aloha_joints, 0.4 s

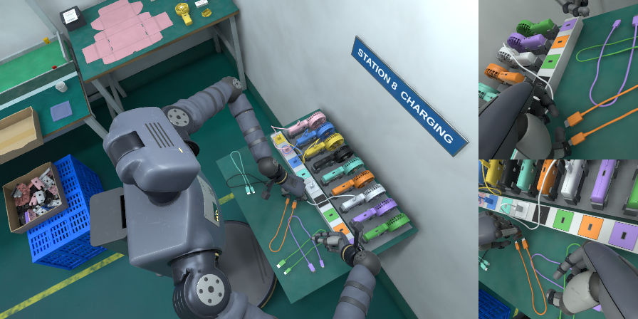R joints 54 43 -82 86 106 -63 35, 413 -101 113, -77 46 -44, 61 34 -71, 8, tips 15 30 124, 16 62 126, 6 44 74, -10 40 66, -22 39 60. L joints 52 44 -103 113 10 -46 71, 395 83 33, -3 -5 -100, -84 54 0, 8, tips 17 -29 105, 19 -61 105, 6 -44 73, -10 -41 65, -21 -39 59. Torso joints 814. Base. Camera 234 -307 1224, -1 47 -88, 96 -25 -14
[0.904, 0.763, -1.799, 1.973, 0.169, -0.801, 1.238, 0.09, 0.017, -0.029, 0.105, 0.019, -0.061, 0.105, 0.006, -0.044, 0.073, -0.010, -0.041, 0.065, -0.021, -0.039, 0.059, 0.948, 0.748, -1.427, 1.504, 1.844, -1.092, 0.610, 0.08, 0.015, 0.030, 0.124, 0.016, 0.062, 0.126, 0.006, 0.044, 0.074, -0.010, 0.040, 0.066, -0.022, 0.039, 0.060, 0.814, 0.000, 0.000, 0.000]

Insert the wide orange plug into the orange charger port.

[0.832, 0.660, -1.788, 1.896, 0.092, -0.865, 1.263, 0.13, 0.017, -0.027, 0.106, 0.017, -0.066, 0.107, 0.007, -0.044, 0.075, -0.010, -0.040, 0.066, -0.021, -0.039, 0.060, 0.949, 0.748, -1.428, 1.506, 1.843, -1.091, 0.612, 0.08, 0.015, 0.030, 0.124, 0.015, 0.063, 0.126, 0.006, 0.044, 0.074, -0.010, 0.041, 0.065, -0.021, 0.039, 0.060, 0.814, 0.000, 0.000, 0.000]
